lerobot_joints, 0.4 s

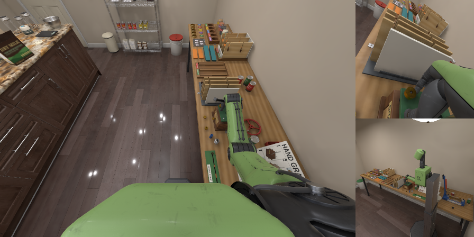R joints 28 14 68 -61 21, 634 -316 134, 0 0 -100, 91 -41 0, 21, tips 15 23 124, 14 74 125, 7 43 74, -10 40 66. Torso joints 922. Base. Head 0 58. Camera 119 -2 803, 53 0 -85, 0 -100 0
{"j1.pos": 27.6, "j2.pos": 14.3, "j3.pos": 68.0, "j4.pos": -61.2, "j5.pos": 21.4, "grip.pos": 21, "thumb_x.pos": 15.5, "thumb_y.pos": 23.1, "thumb_z.pos": 124.1, "index_x.pos": 14.2, "index_y.pos": 74.2, "index_z.pos": 125.2, "middle_x.pos": 6.5, "middle_y.pos": 43.2, "middle_z.pos": 74.4, "ring_x.pos": -9.8, "ring_y.pos": 40.3, "ring_z.pos": 65.7, "t1.pos": 922.2, "forward.pos": 0.0, "left.pos": 0.0, "turn_left.pos": 0.0, "pan.pos": 0.0, "tilt.pos": 57.9}

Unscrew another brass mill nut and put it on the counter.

{"j1.pos": 30.9, "j2.pos": 13.7, "j3.pos": 62.6, "j4.pos": -59.1, "j5.pos": 19.9, "grip.pos": 20, "thumb_x.pos": 15.5, "thumb_y.pos": 23.0, "thumb_z.pos": 124.1, "index_x.pos": 15.4, "index_y.pos": 70.6, "index_z.pos": 125.2, "middle_x.pos": 5.7, "middle_y.pos": 43.7, "middle_z.pos": 73.7, "ring_x.pos": -9.9, "ring_y.pos": 40.1, "ring_z.pos": 65.3, "t1.pos": 922.2, "forward.pos": 0.0, "left.pos": 0.0, "turn_left.pos": 0.0, "pan.pos": 0.0, "tilt.pos": 57.9}
